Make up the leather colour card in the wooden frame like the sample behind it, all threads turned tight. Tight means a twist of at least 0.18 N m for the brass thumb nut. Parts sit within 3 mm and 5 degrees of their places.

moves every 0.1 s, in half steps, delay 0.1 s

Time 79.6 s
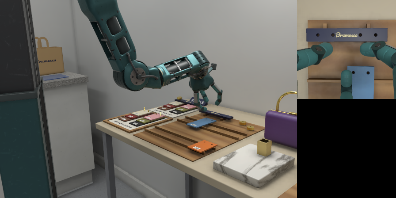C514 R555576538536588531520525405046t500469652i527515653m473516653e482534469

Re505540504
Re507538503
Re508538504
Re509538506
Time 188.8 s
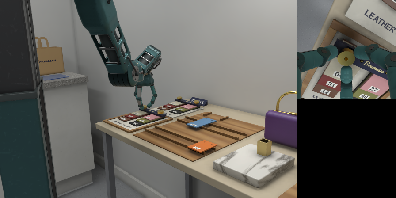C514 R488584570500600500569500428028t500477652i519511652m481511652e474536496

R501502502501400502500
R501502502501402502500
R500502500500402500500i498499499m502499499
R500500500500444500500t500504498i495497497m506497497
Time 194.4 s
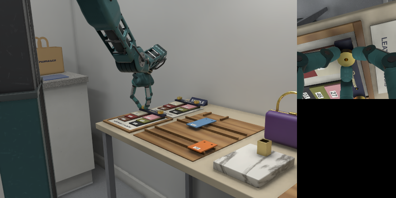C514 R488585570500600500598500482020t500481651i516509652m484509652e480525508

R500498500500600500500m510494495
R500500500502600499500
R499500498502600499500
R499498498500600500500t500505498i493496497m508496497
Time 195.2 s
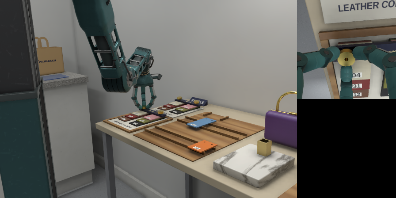C514 R488585570500600500504500400023t500480652i517510652m483510652e469539491

R500498500498408501500t500498500i502501500m498501500
R501498502498400501500t500497500m498501500
R501498502501400502500t500498500
R498500501501400502500t500502501i498499500m502499500
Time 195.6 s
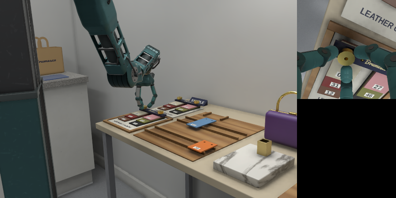C514 R488584570500600499562499422028t500477652i519511652m481511652e473536495

R500500500500400500500t500503501i497498500m503498500
R500502500500400500500t500504500
R501502502501400502500t500501499i497498499m502499499
R498502501498414501500t500504498i493496497m506497497
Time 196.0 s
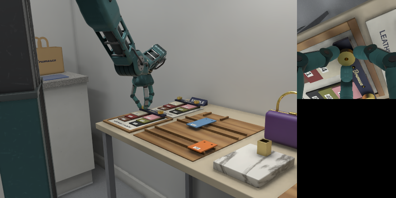C514 R488585570500600500598500482023t500480653i517510653m483510652e479528505

R498500501498482501500t500507496i490494494m510494494
R500498500500554500500i491495495
R502498499502592499500t500503498i495497497m506497497
R502498499502600499500t500503499
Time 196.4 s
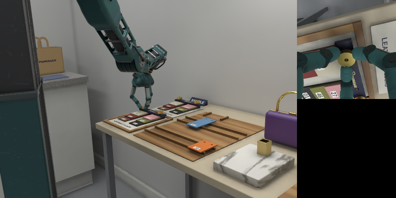C514 R488585570500600499598500482020t500481651i516509652m484509651e480525508

R500498500500600500500i494497497
R500498500500600500500t500505499i493496497m507496497
R499500498500600500500t500506498i492495496m508495496
R499500498502600499500t500504498i494496497m507496497
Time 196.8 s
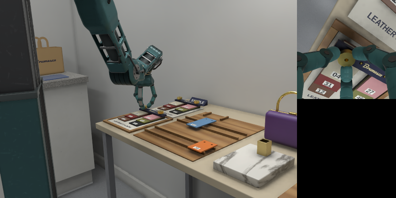C514 R488585570500600499562499421021t500481652i516509652m484509651e475534497

R499498498502600499500t500501499i498499499m502499499
R499498498500586500500t500499500i501500500m499500500
R498496501500520500500t500498500i501501500m499501500
R498498501500446500500t500498500i501501500m498501500
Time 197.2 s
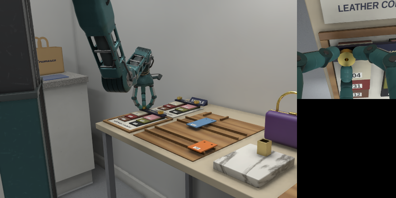C514 R488585570500600500504500400023t500480652i517510652m483510652e469539491

R500498500500408500500t500497500i502501500m498501500
R502498499500400500500t500498500m498501500
R500498500500400500500
R498500501499400503500t500501501i498499501m501499501
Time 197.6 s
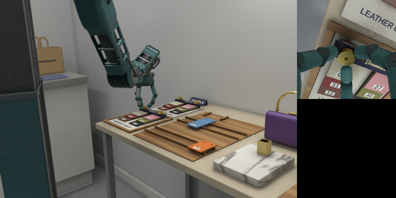C514 R488584570501600500562499422028t500477652i519511652m481511652e473536495

R501500502499400503500t500503501i497498501m503498501
R501502502500400500500t500504500i497498500
R501502502500400500500t500501500m502499499
R498502501500414500500t500503498i494496497m505497497
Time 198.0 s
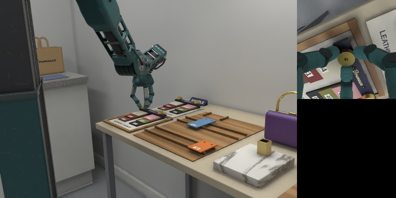C514 R488585570500600500598499482023t500480652i517510653m483510653e479528505

R498500501501480502500t500506497i490494495m509495495
R500500500500554500500t500507497i489494495m510494495
R502498499500594500500t500505498i492495496m508495496
R501498497500600500500t500503499i494497497m507496497
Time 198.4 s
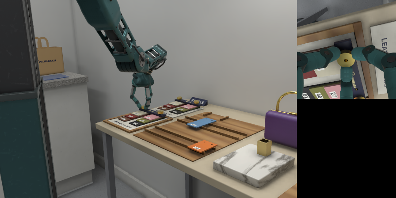C514 R488585570500600499598500482020t500481651i515509652m483510652e480525508

R501498497500600500500t500504498i493496496m508495496
R500498500500600500500t500505498i492496496m509495496
R497500499502600499500t500506498i491495495m510494495
R497498499502600499500t500503499i495497497m507496497
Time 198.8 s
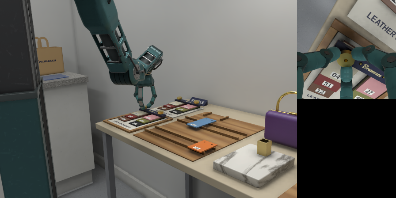C514 R488585570500600499562499421020t500481651i515509652m483510652e475534497

R499498498500600500500t500501500i498499499m502499499
R497498499500594500500t500499500i501500500m499500500
R498500501502560499500t500499499m499501500
Rt500499499i502501500m499501500
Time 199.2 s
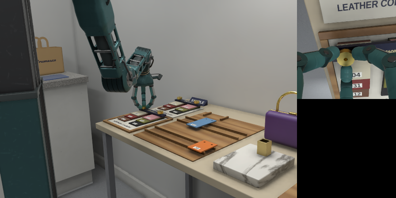C514 R488584570500600500499500400023t500480652i516509652m482510652e469539491

R500500500499504498500t500498500i502501500m498501500
R500500500t500497500i503501500m498501500
Rt500498500i503502500m498501500
R499500498500492500500t500498501i503502500m498501500
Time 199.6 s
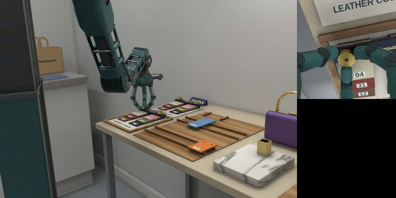C514 R488585570500600500495500400028t500477651i518511652m480511652e468540490

R499498498498460501500i503502500
R502498499498424501500t500499501
R503498501501404502500t500499500
R503498501501400502500t500499500
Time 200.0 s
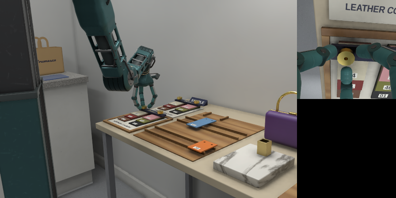C514 R488584570500600499531499405033t500476652i522512652m479512652e470538492

R501498502501400502500
R499498503500400500500t500502500i499499500m502499500
R501502502500402500500t500504500i497498500m504498500
R501502502500402500500t500504500
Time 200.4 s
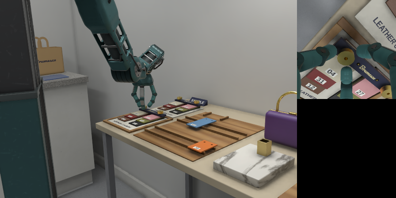C514 R488584570500600500586499449032t500476652i521512652m479512652e476533499

R501502502501400502500t500504500i497498500m504498500
R498500501501414502500t500503500i497498500
R500500500500480500500t500502499i499499499m502499499
R500500500499554498500t500504498i495497498m506496497
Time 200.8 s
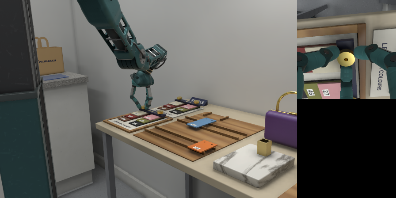C514 R488585570500600500600500509024t500480652i518510652m482510653e480523510

R502500499500592500500t500505497i495497497m508496496
R502498499500600500500t500503499i498499499m503498498
R500500500500600500500i497498499m503498499
R497500499500600500500t500504499i496497498m504498498
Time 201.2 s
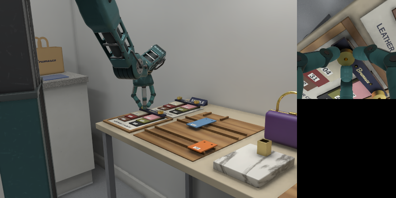C514 R488585570500600499585499448022t500480652i517510651m484509652e478530502

R497500499502600499500t500505498m505497498
R500500500502600499500t500503498i497498498m504498498
R499500498500600500500t500501500i499499500m501499500
R499500498500592500500t500498500i501500500m499500500
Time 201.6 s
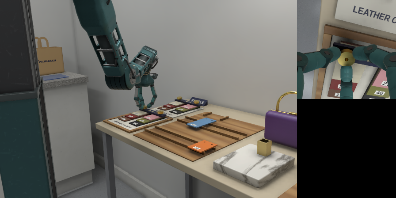C514 R488585570500600500530500405021t500481651i516509651m484509652e472538493

R498500501500560500500t500498500m499501500
Rt500498500i502501500m498501500
Rt500497500i502501500m498501500
Ri502501500m498501500
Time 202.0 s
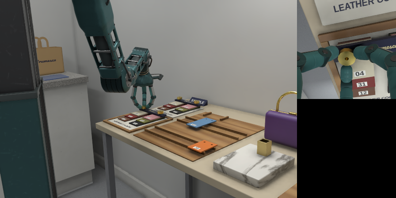C514 R488585570499600500495500400026t500478652i518510651m482510652e468539491

R501500497500492500500m497502500
R501498497500460500500t500499500i502501500
R502498499500424500500i502501501
R501498502500404500500i502501501
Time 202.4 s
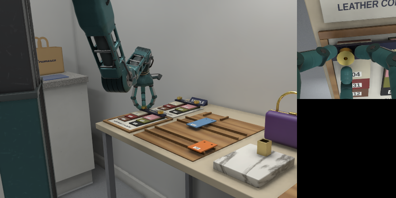C514 R488584570500600499513500401031t500476652i520512651m479512652e469539491

R501498502500400500500
R501498502500400500500
R501498502501400502500t500502500i498499500m502499500
R501500502501402502500t500504500i496498500m503498500
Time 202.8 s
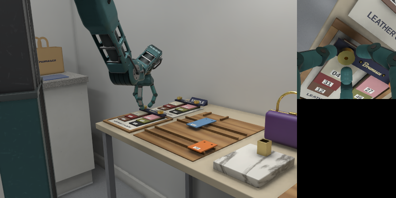C514 R488584570501600499576499434032t500476652i521512652m479512652e475535497

R500502500500402500500
R500502500500400500500t500504500i496498500m504498500
R498502501500406500500t500501500i499499500m501499500
R498500501499442503500t500504499i495497498m505497498
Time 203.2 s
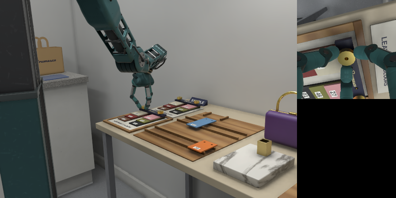C514 R488585570500600500600500500024t500480652i518510652m482510652e480525508

R498500501498478501500t500504498i494497497m505497497
R500500500500496500500t500504498i493496497m506496497
R500502500
R500504500
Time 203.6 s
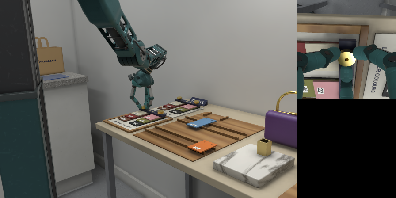C514 R488585570500600500598500518021t500481651i517510652m483510651e481520513

R500504500
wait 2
Rt500510496i486492492m514492493
Rt500520490i474485483m525486484
Rt500526485i467481475m532481476
hold
R500502500500518500500t500526484
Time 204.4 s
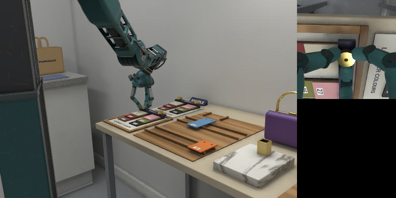C514 R488585570500600500598500518018t500482651i515509651m485508651e481520513

R500502500500550500500i469482476
R499502498500574500500
R500502500500584500500
R500502500500586500500
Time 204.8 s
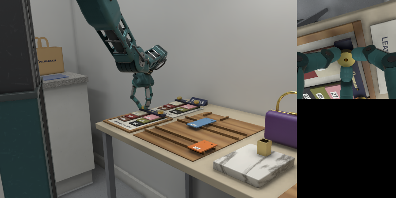C514 R488585570500600500598500481018t500482651i515509651m485509651e480525508

R500502500500586500500
R500502500499586498500
R500502500499586498500
R502502499502586499500
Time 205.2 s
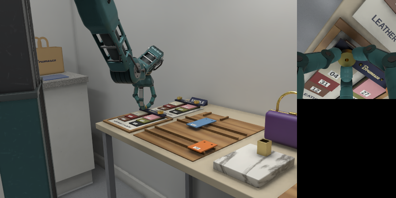C514 R488585570500600499570499429018t500484650i516509651m486508651e476533498

R503502498502584499500
R502502499502584499500t500523486i467480475
R502502499500586500500
R502500499500568500500
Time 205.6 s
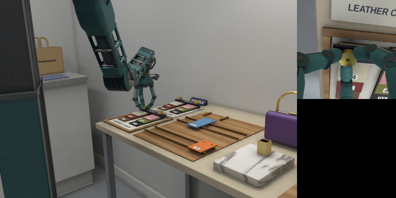C514 R488585570500600500518500402017t500484650i517510651m486508650e470538492

R502500499500536500500
hold
hold
Rt500518490i473484482m523487484
Rt500506497i490494495m509495496
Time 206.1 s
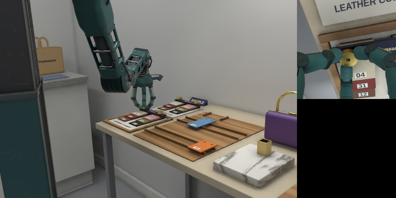C514 R488585570500600500496500400017t500484650i517510652m486508650e468539491

Rt500499500i500500501m499500500
Rt500499500i501500500
Rt500499500i501501500m499501500
Rt500499499
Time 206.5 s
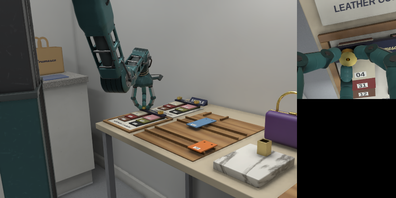C514 R488585570500600500495500400022t500482651i519511652m484509651e468539491

R502502499
Rm500500499
Ri501501500
Rt500501500
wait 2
Rt500494501i507504501m494503501
R502494499
R502472496502500499500t500487502i512507501m490506502
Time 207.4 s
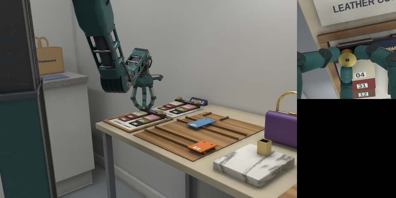C514 R488585570500600500495500400026t500480650i520511652m482510651e468539490

R509452492504496495500t500485501i512507500m488507501
R522450476513490487500t500483501i513507500m485509501
R537460458521484481500t500483500i513507500m484509500
R543466450523480477500t500485500i513507500m485509500
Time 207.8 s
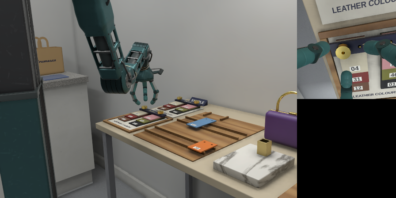C514 R490578568504600504498504400058t500462652i534519652m469518652e468541488

R548466449524480475500
R546468450523480473500
R546470450522480471500
R547470452522482471500
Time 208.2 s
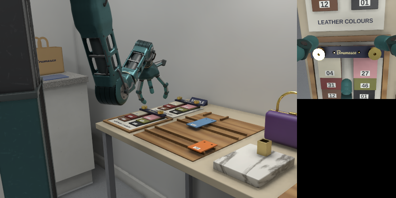C514 R500570558520595523515520403088t500448652i545526652m455526652e466546473

R547470452521482470500
R546468450518482469500
R546468450518484469500
R547470452519484468500
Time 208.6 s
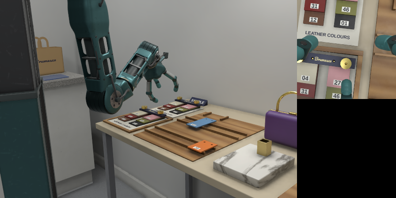C514 R510563548535584540533529410089t500447652i546527652m454526652e461548460

R547472452518484466500
R546472453516486466500
R543472457515488468500
R536478467511492473500
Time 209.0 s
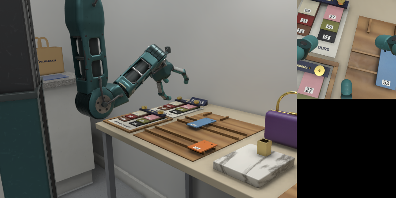C514 R520557538548568555550531419089t500447652i546527652m454527652e455549452

R525486476507494481500
R514492488
R505498497501500497500
R500500500
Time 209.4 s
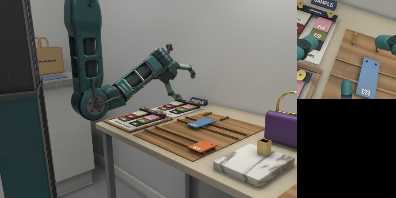C514 R526553533554558562558528423089t500447652i546527652m454527652e453549451

hold
hold
hold
hold
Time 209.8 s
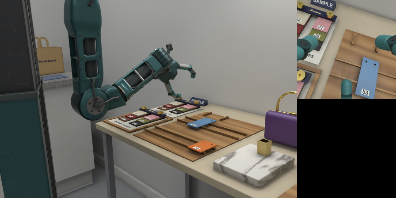C514 R526553533554558561558528423089t500447652i546527652m454527652e453549451

hold
hold
hold
hold
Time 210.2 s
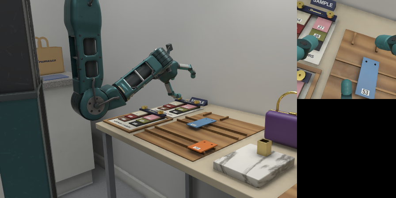C514 R526553533554558561558528423089t500447652i546527652m454527652e453549451

hold
hold
hold
hold
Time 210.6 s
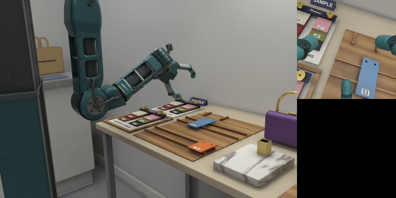C514 R526553533554558561558528423089t500447652i546527652m454527652e453549451

done
